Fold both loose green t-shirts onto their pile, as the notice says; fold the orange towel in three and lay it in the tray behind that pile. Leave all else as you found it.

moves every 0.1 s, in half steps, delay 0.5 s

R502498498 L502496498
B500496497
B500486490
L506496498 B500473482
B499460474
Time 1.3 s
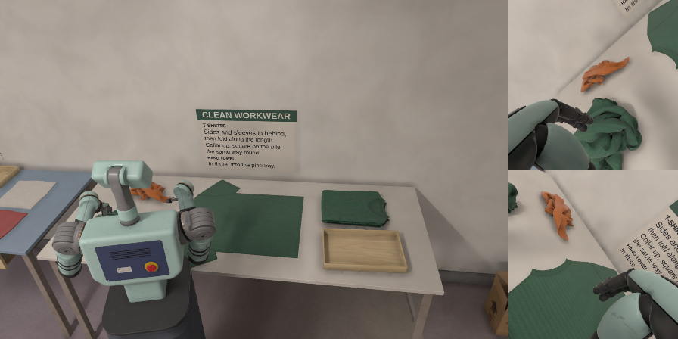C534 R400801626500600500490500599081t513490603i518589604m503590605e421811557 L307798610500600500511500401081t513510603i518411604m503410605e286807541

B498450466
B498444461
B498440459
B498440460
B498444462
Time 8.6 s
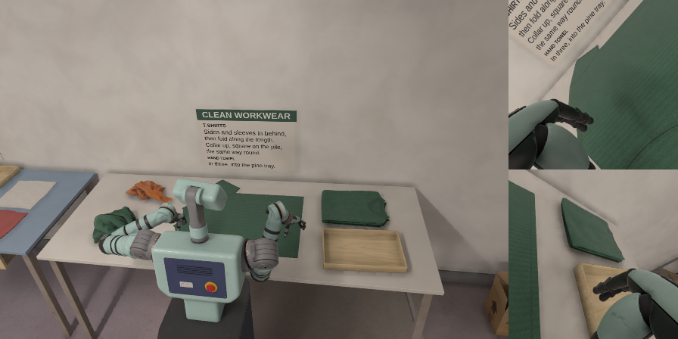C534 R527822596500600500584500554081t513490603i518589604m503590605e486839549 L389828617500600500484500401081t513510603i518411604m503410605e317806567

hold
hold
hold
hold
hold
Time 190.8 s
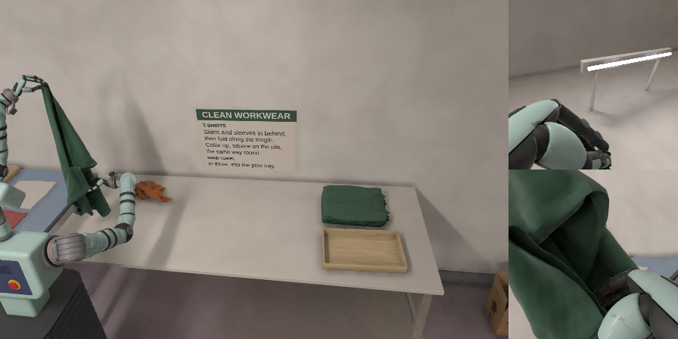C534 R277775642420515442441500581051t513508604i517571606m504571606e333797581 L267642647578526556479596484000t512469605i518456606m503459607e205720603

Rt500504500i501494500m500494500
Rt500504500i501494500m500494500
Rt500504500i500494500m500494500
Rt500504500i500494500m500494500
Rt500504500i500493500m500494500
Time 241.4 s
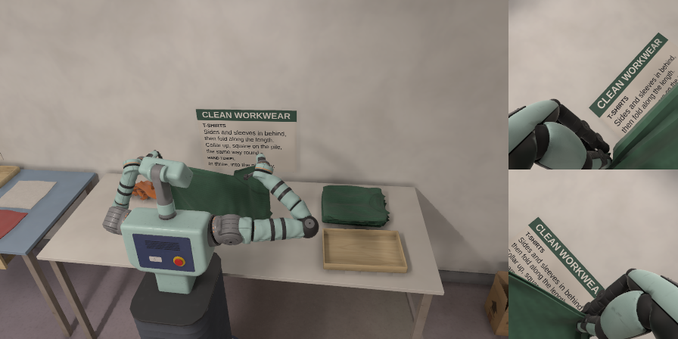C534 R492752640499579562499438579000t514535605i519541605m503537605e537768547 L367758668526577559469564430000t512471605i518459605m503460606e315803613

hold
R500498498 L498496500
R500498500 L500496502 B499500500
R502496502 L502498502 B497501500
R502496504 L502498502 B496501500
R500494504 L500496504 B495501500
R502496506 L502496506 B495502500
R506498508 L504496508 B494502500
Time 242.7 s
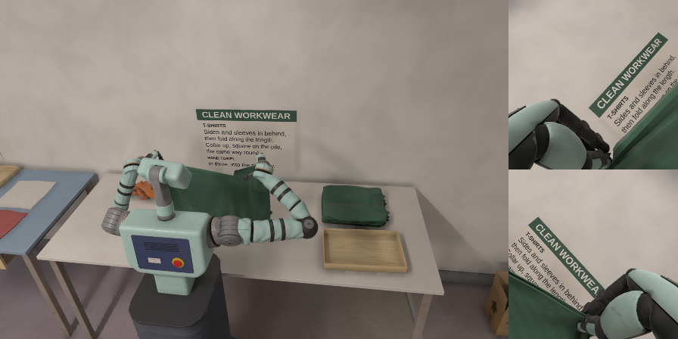C534 R492752640499579562499438579000t514535605i519541605m503537605e536768545 L367758668526577559468564430000t513471605i518459605m503460606e315803611

R507496516 L505496516 B489503500
R509498521 L507496520 B488503500
R509496519 L509496521 B488503500
R509496519 L511496519 B487504501
R511496521 L511498521e522502507 B486504501
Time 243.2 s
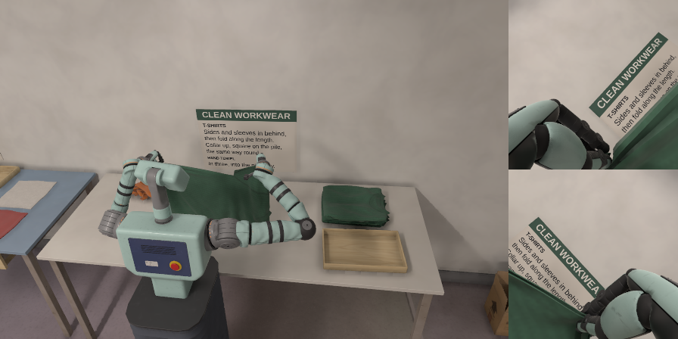C534 R492752639499579562499438579000t514535605i519541605m503537605e533768543 L367758668525577558469564430000t512471605i518459605m503460606e315802608

R509496521 L509498523 B486504500
R511496523e493512524 L509496523 B486504500
R513496525 L511496523 B485504501
R513496525 L513496525 B485504501
R511496523 L513496525 B485504500
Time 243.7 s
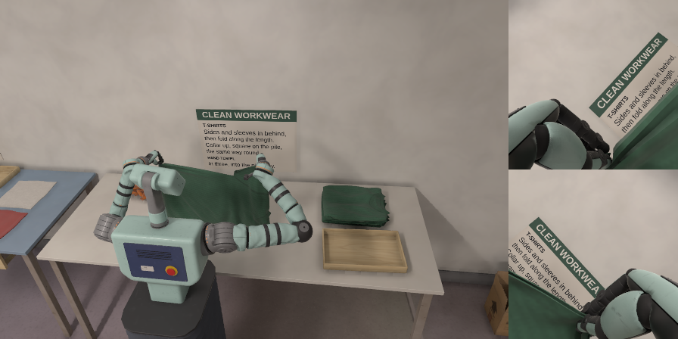C534 R492752639499579562499438579000t514535605i519541605m503537605e530769542 L367758668525577558469564430000t512471605i518459605m503460606e315801605

R511496525 L511496527 B484504500
R513496525 L511496525 B484505500
R513496525 L513496525 B484505501
R511496527 L511498527 B483504501
R513496527 L511496527 B483504500
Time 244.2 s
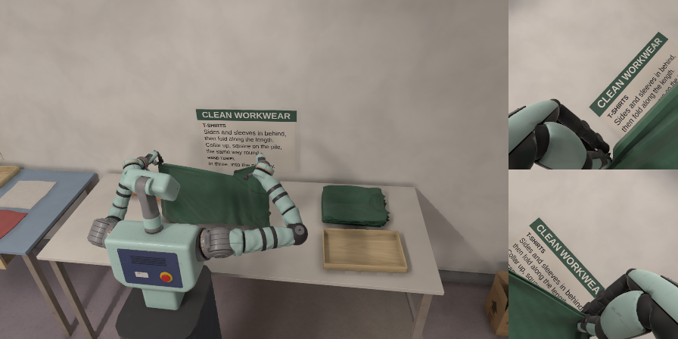C534 R492752639499579562499438579000t514535605i519541605m503537605e525771540 L367758668525577558469564430000t512471605i518459605m503460606e316800599

R515496525 L513496525 B484505500
R513496527 L513496527 B484505501
R511496527 L511496527 B483504501
R511496527 L511496527 B484504500
R513494523 L513496523 B484505500
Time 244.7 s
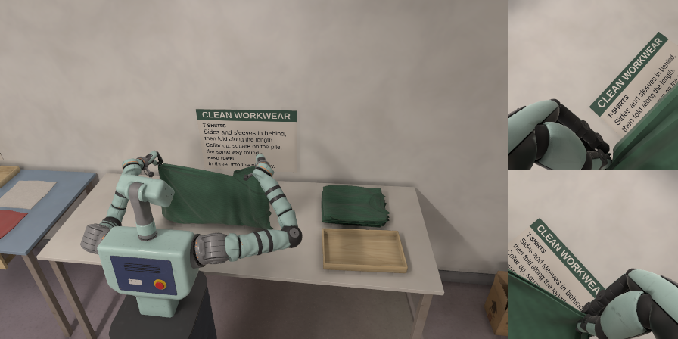C534 R491752639498579561498439579000t514535605i519541605m503537605e518771536 L366758667525577558469564429000t512471605i518459605m503460606e316796592

R513496525 L513498525 B484505500
R509496525 L509496525 B485504501
R511496523 L509496525 B485504501
R511496523 L511496523 B485504500
R511496521 L509496521 B486504500
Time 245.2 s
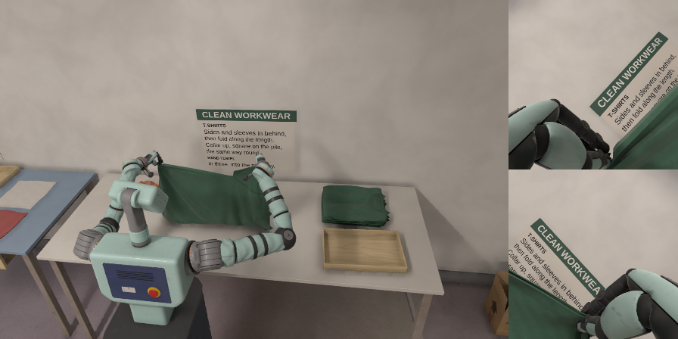C534 R491752639498579562498438579000t514535605i519541605m503537605e513771534 L366758667525577558469564429000t512471605i518459605m503460606e316793588

R511494521 L509496521 B487503500
R509496521 L509496521 B487503500
R507496518 L509496519 B488504501
R507496516 L507496518 B488504501
R505494518 L505498518 B489503500
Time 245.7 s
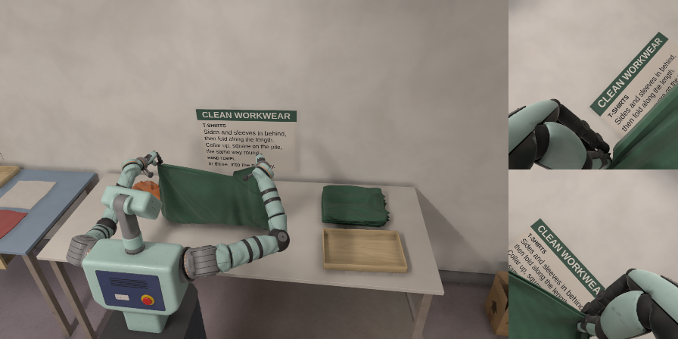C534 R491752638498579562498438579000t514535605i519541605m503537605e505771532 L366758666525577558469564429000t512471605i518459605m503460606e315789581

R505496514 L505496514 B490503500
R507496512 L507496512 B490502500
R507496512 L505496512 B491502500
R505496510 L505496510 B492502501
R503496510 L503496510 B493502501
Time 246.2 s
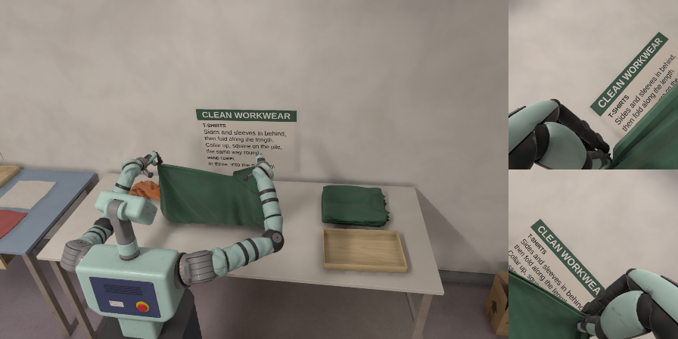C534 R491752638498579562498438579000t514535605i519541605m503537605e500770530 L366759666525577558469564429000t512471605i518459605m503460606e315785576

R501496510 L501498510 B494502500
R502496506 L502496508 B495502500
R502496504 L502496504 B495501500
R500494504 L502496502 B496501500
R500494500 B497501500
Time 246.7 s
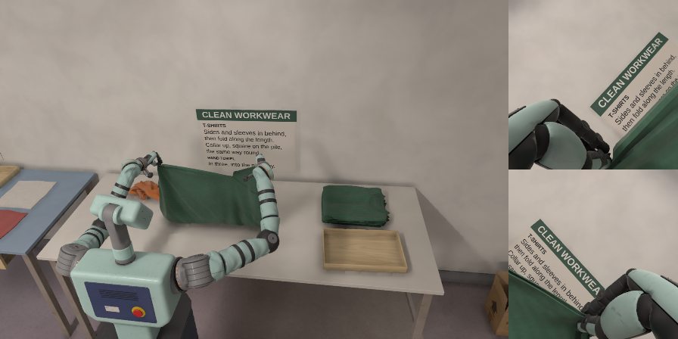C534 R491752638498579562498438579000t514535605i519541605m503537605e496769529 L366758666525577559469564429000t512471605i518459605m503460606e316783574

R500496500 L498496500
hold
hold
hold
hold
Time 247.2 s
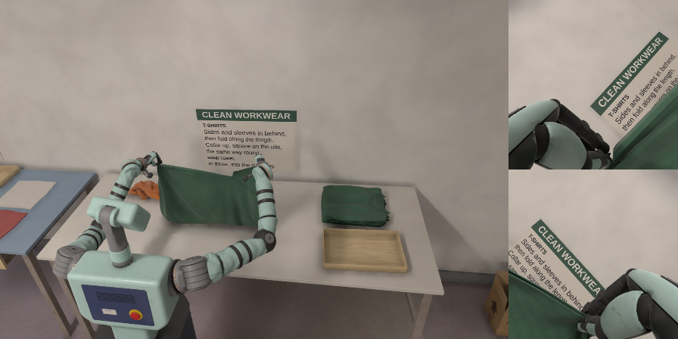C534 R490752638498579562498438579000t514535605i519541605m503537605e493768528 L366758666525577559469564429000t512471605i518459605m503460606e316781571

hold
hold
hold
hold
hold
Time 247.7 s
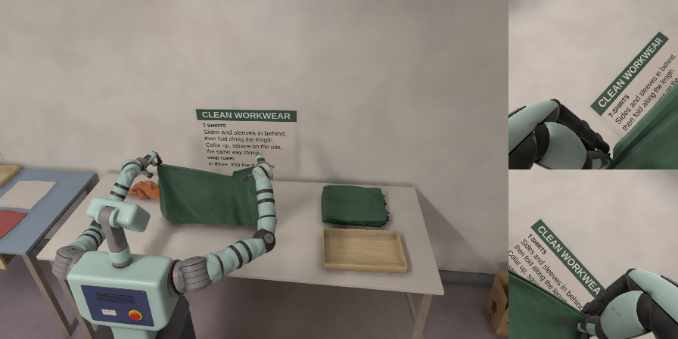C534 R491752638498579562498438579000t514535605i519541605m503537605e493768528 L366758666525577559469564429000t512471605i518459605m503460606e316780571

R496498496 L496498494
R489512483 L491512481
R484526469 L486526471
R482530463 L484532465
R484532463 L482532463
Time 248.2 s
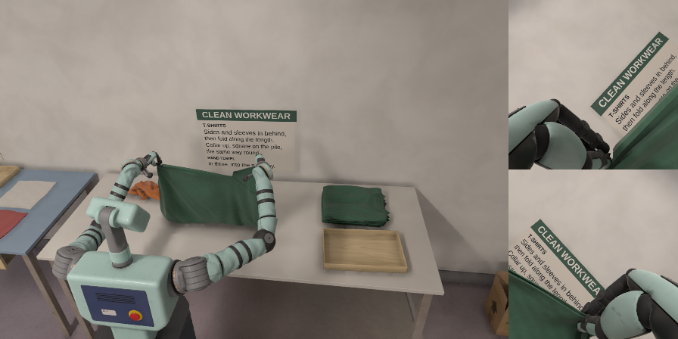C534 R491752638498579562498438579000t514535605i519541605m503537605e493768528 L365758666525577559469564429000t512471605i518459605m503460606e316780571

R482534465 L482534465
R482534465 L484536467
R484534465 L484536467
R484534465 L482534465500502500500
R482532465 L482534465
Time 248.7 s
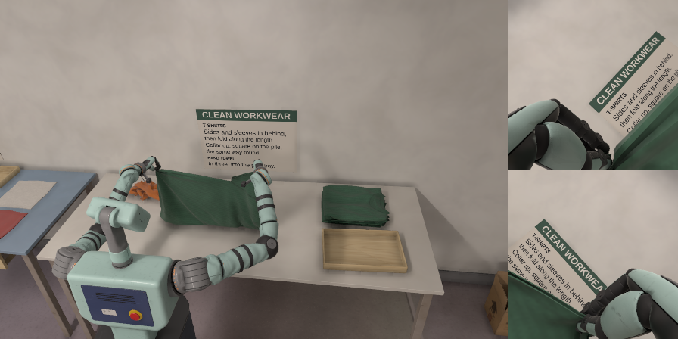C534 R488758632498578562498438578000t514535605i519541605m503537605e497774521 L363764660525577559469564430000t512471605i518459605m503460606e311790567

R482532463 L482534465
R482534465 L482534467
R482534465 L484534467
R482534465 L484534465
R484534465 L484534465
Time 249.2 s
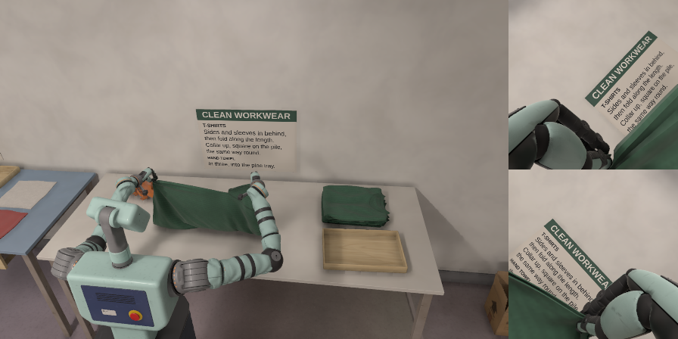C534 R484769623498578562498438578000t514535605i519541605m503537605e500781512 L359775651525577559469564430000t512471605i518459605m503460606e306801560

R484532465 L484534467
R482532465498502500500 L484534467
R482534467 L482534465
R484534467500500500500 L482534465
R484534465 L484536467
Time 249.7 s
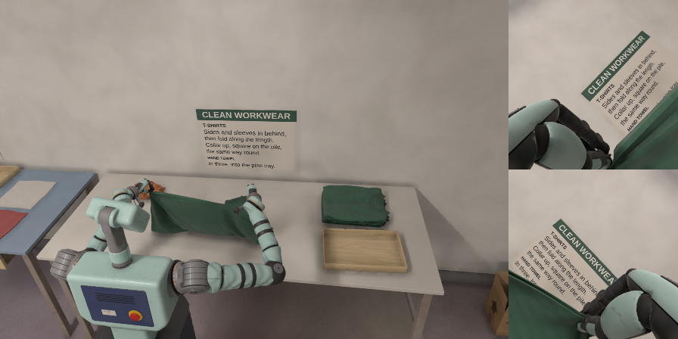C534 R480778614498578562498438578000t514535605i519541605m503537605e501787504 L355784643525577559469564430000t512471605i518459605m503460606e301809553

R484534465 L484536467
R484534465 L484534465500502500500
R484530467 L486530467
R489516479 L489518481
R494504494
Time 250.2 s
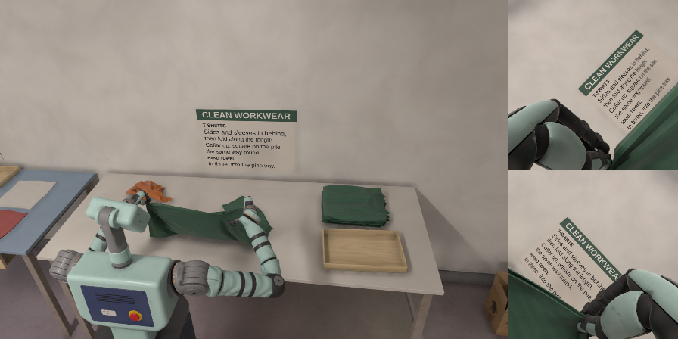C534 R475789604499578562499438578000t514535605i519541605m503536605e500796493 L350795633525577559469564430000t512471605i518459605m503460606e296818540

hold
L500498498
hold
hold
R498496496 L498496498
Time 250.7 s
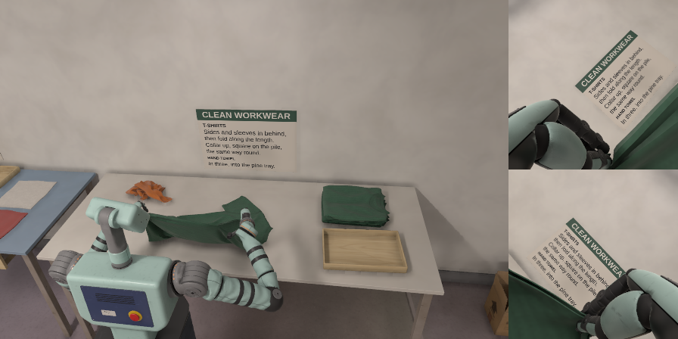C534 R472797597499578562499438578000t514535605i519541605m503536605e498801487 L347803626526576559468564430000t512471605i518459605m503460606e292822532

hold
hold
hold
hold
hold
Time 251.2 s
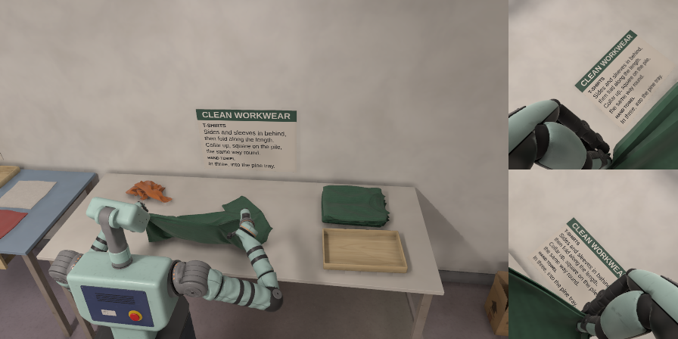C534 R472797597499579562499438579000t514535605i519541605m503536605e498801487 L347803626526577559468564430000t512471605i518459605m503460606e292822532

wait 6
B499502500
B496510500
B490524499
L488496495500500498500 B485537499
B481545499
B480548499
B481546499
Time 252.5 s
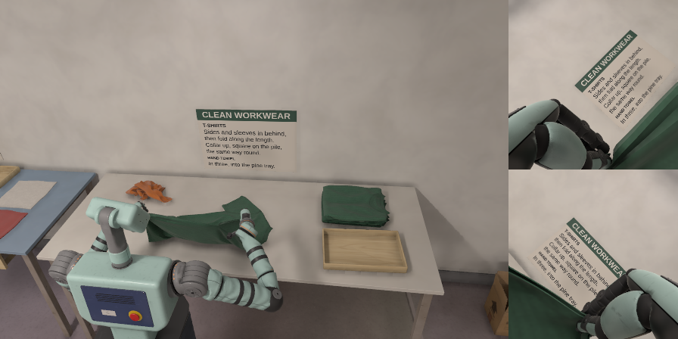C534 R472797597499579562499438579000t514535605i519541605m503536605e498801487 L347803626525577559468564430000t512471605i518459605m503460606e292822532

R510502501 L508498500 B485538499
B490525500
B495511500
hold
hold
